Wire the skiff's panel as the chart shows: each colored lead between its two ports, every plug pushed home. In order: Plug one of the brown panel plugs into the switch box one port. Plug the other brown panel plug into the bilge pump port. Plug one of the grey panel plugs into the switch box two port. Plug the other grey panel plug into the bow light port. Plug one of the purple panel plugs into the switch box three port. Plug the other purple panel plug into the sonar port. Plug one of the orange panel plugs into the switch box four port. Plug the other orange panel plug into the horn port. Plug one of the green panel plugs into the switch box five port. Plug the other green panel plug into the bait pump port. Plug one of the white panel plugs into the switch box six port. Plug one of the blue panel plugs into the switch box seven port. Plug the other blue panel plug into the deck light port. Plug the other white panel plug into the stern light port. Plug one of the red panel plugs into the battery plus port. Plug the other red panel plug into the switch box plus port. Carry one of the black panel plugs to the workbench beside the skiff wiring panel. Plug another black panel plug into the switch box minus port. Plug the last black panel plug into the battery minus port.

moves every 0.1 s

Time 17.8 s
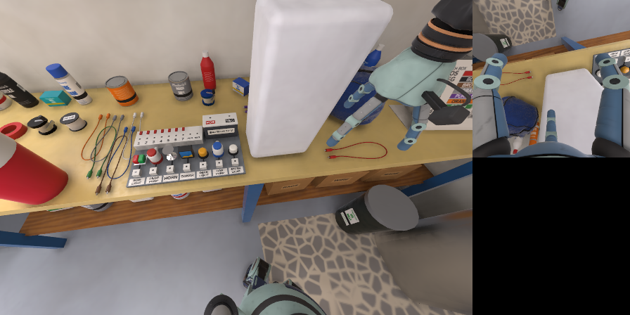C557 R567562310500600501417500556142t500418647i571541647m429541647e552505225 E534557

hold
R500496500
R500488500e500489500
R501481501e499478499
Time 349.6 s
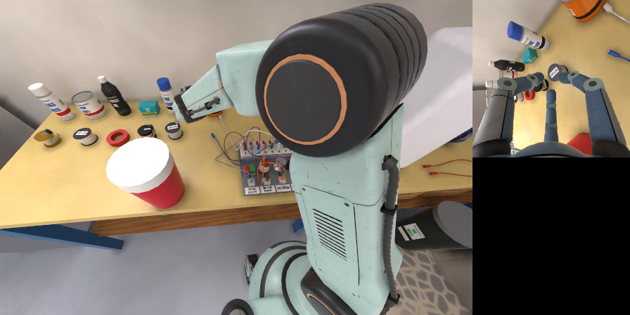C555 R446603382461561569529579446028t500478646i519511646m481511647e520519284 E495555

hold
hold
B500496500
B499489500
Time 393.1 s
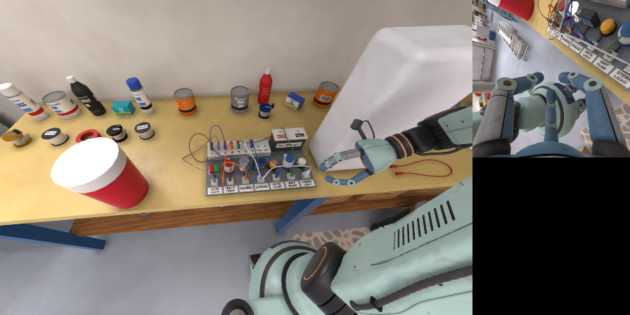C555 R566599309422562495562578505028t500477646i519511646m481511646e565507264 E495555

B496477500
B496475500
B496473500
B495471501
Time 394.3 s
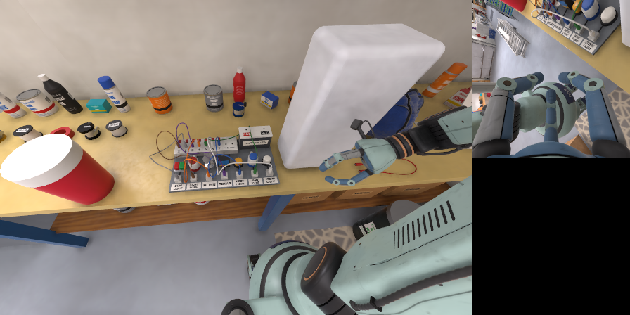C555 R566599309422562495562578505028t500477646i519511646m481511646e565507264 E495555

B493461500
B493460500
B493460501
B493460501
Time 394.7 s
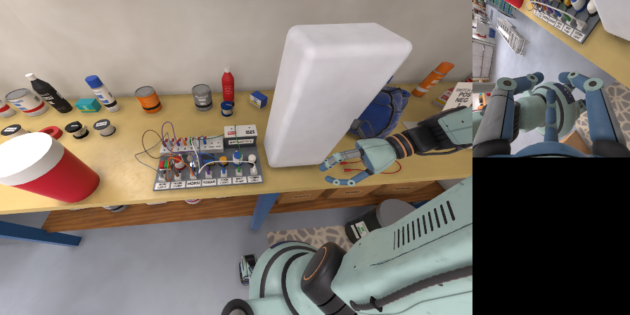C555 R566599309422562495562578505028t500477646i519511646m481511646e565507264 E495555

B493460501
B493460500
B493460500
B494460500
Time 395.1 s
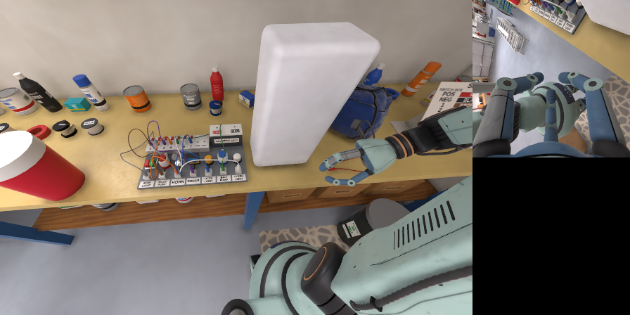C555 R566599309422562495562578505028t500477646i519511646m481511646e565507264 E495555

B494461501
B493462501
B493462501
B494462500
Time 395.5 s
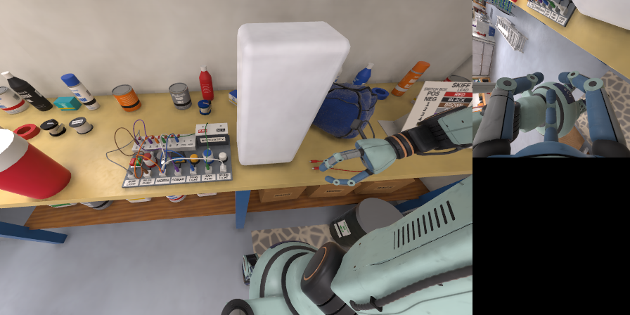C555 R566599309422562495562578505028t500477646i519511646m481511646e565507264 E495555

B494464500
B494465500
B494466501
B494467501
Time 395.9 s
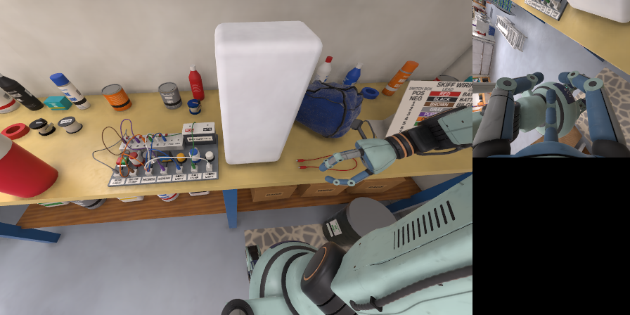C555 R566599309422562495562578505028t500477646i519511646m481511646e565507264 E495555

B495469501
B495471500
B495472500
B495474500
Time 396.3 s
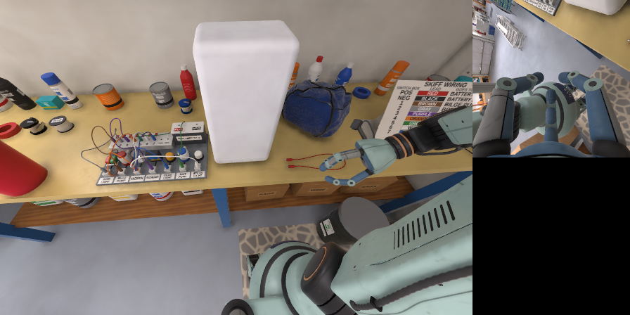C555 R566599309422562495562578505028t500477646i519511646m481511646e565507264 E495555

B496476500
B496478500
B497480501
B497482501
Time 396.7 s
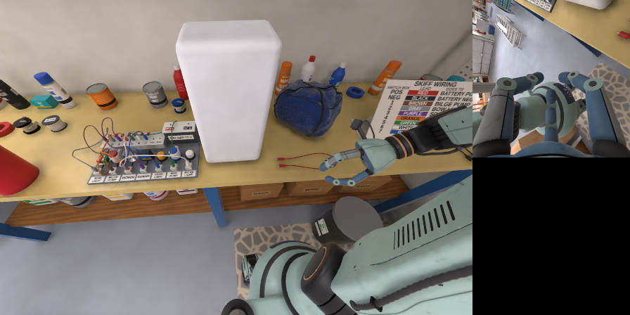C555 R566599309422562495562578505028t500477646i519511646m481511646e565507264 E495555

B497484500
B498486500
B498489500
B498491500
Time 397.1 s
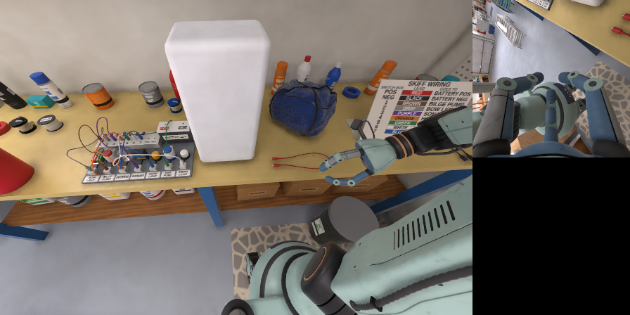C555 R566599309422562495562578505028t500477646i519511646m481511646e565507264 E495555

B499493500
B500495500
hold
hold
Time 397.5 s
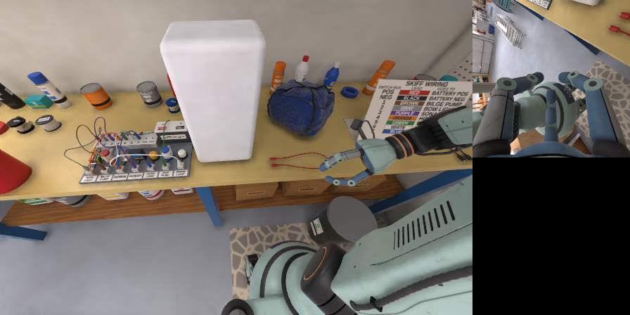C555 R566599309422562495562578505028t500477646i519511646m481511646e564507264 E495555

hold
hold
hold
R500503506
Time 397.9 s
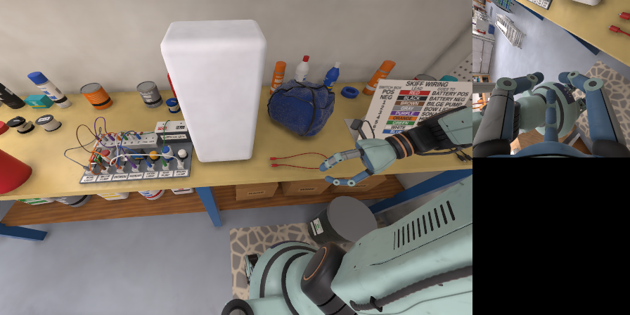C555 R566599309422562495562578505028t500477646i519511646m481511646e565507264 E495555

R499507513
R499515524
R499523533
R498532542500501500500
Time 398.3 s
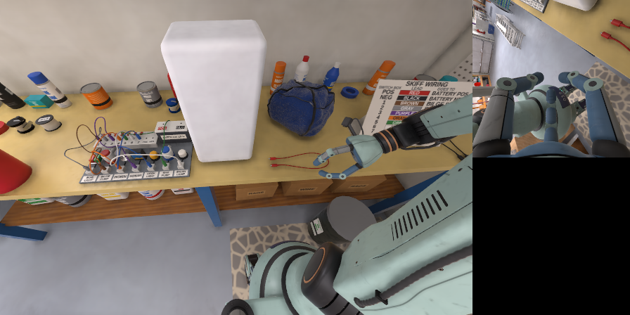C555 R565605319422562495562578505028t500477646i519511646m481511646e570510273 E495555

R497538546
R497541548
R498543547
R498545547501502500500
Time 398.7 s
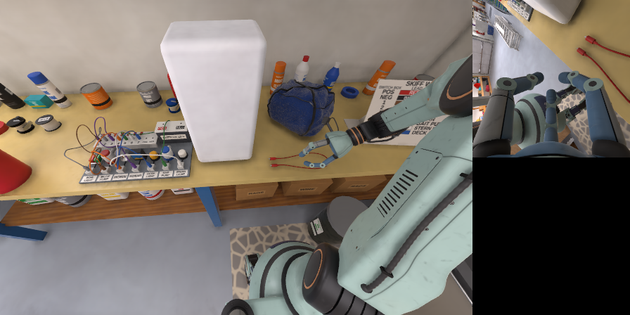C555 R564622339422562494562579504028t500477646i519511646m481511646e578522292 E495555

R498544545
R498541539
R498536532
R499526522
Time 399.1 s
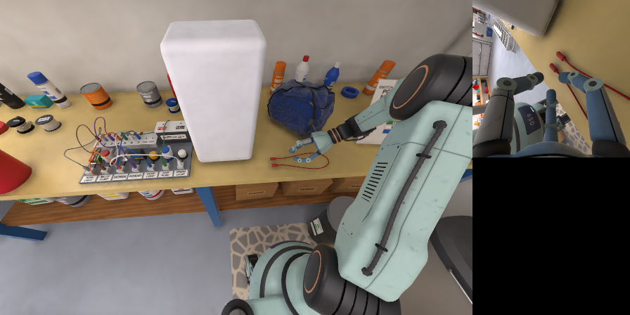C555 R563640356421561495561579504028t500477646i519511646m481511646e583538308 E495555

R499517513
R500508505
hold
R500500500
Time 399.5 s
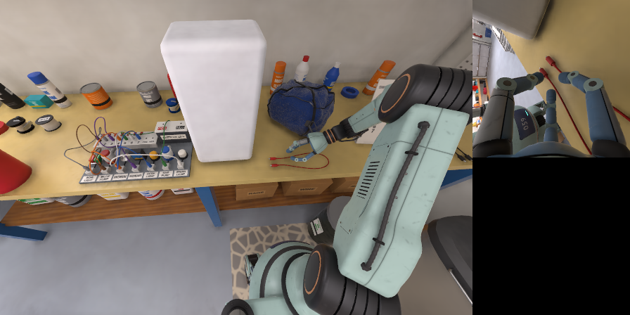C555 R563644359421562496561579504028t500477646i519511646m481511646e583542311 E495555

hold
hold
hold
hold
R496502500
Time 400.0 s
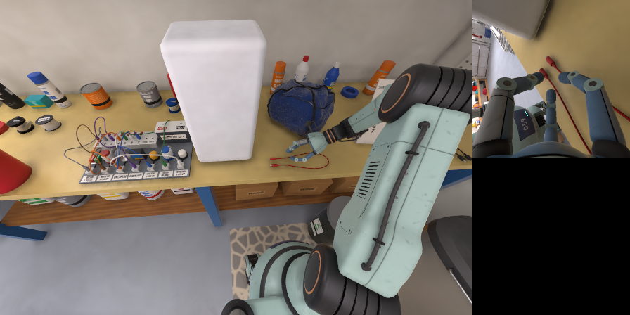C555 R563644359421562496562579504028t500477646i519511646m481511646e583541311 E495555

R490504501
R483506502
R478508502
R477510502
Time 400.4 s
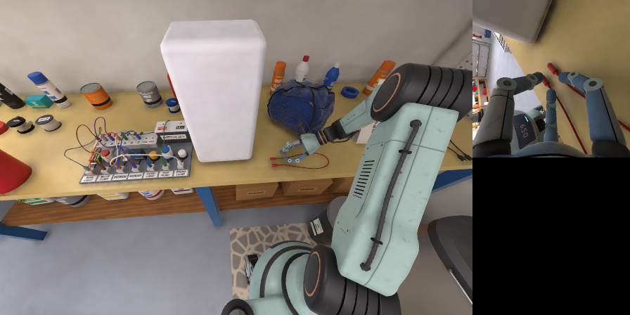C555 R555647360421562496562579504028t500477646i519511646m481511646e580542312 E495555

R479512502
R486514501
R492515500
R497513500
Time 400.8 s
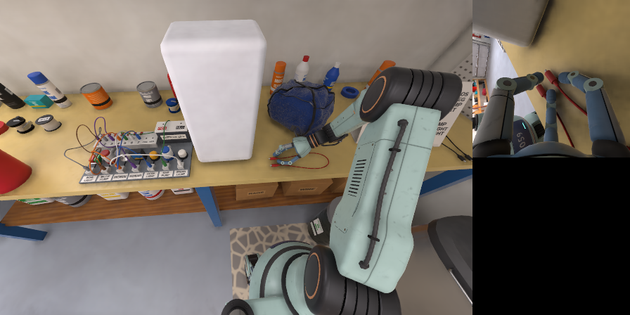C555 R550653361421562496562579504028t500477646i519511646m481511646e578544315 E495555

R499510500
R500507500
R499506500m500504501
R498505500i501506502m499506502
hold
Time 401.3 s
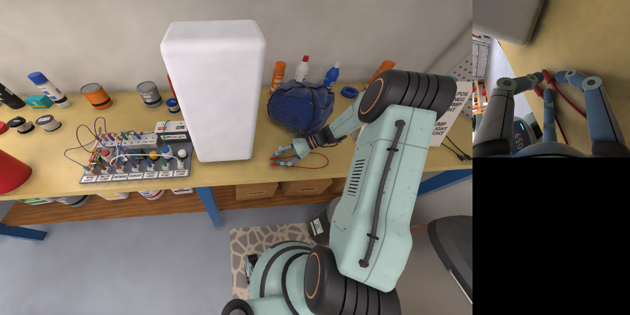C555 R550655361421562496562579504025t500477646i519505645m481505645e578546317 E495555

Ri502508503m498508503
hold
Rt500505500i490500501m510500501
Ri482495491m518495491
hold
Ri491498494m509498494
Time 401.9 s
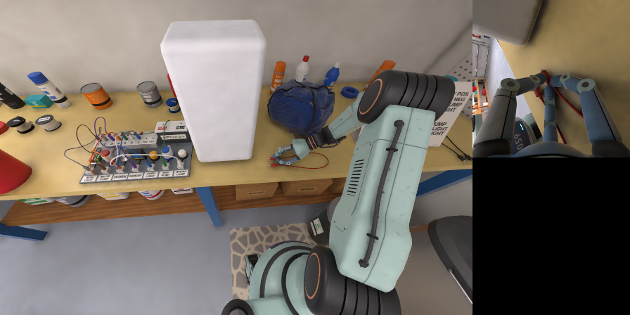C555 R550656361421562496562579504007t500482646i509501641m491501641e578546317 E495555

Ri493501497m507501497
Rt500501500i491501496
Rt500502501m509500496
Rt500501501i489500495m510499495
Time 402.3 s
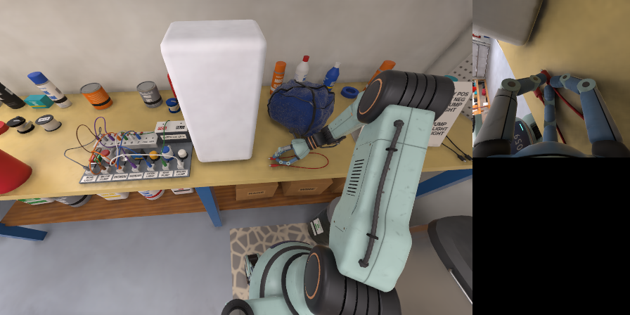C555 R549656361421562496562579504007t500483647i509502641m491502641e578546317 E495555

hold
hold
Rt500502499i488496496m512497496
Rt500504498i484494489m516494489
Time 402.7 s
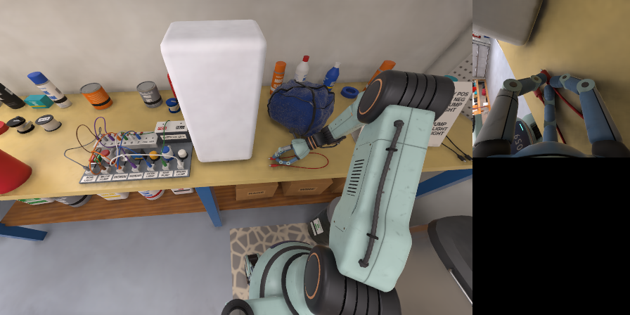C555 R550656361421562496562579504006t500483647i508501642m491501642e578546317 E495555

Rt500505497i484494488
Rt500506497
Rt500507497i485497489m516497489
Rt500509496i486498490
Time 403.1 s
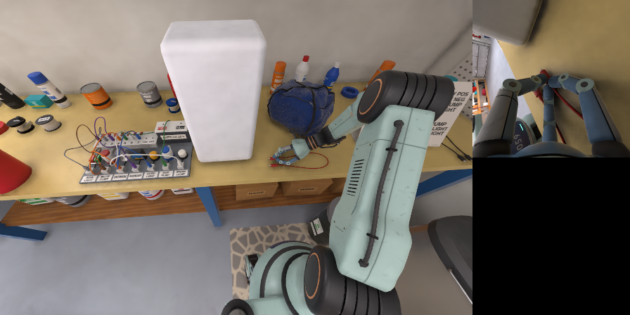C555 R549656361421562496562579504005t500484646i507500640m491500641e578547317 E495555

Rt500510497
hold
hold
hold
Rt500498500
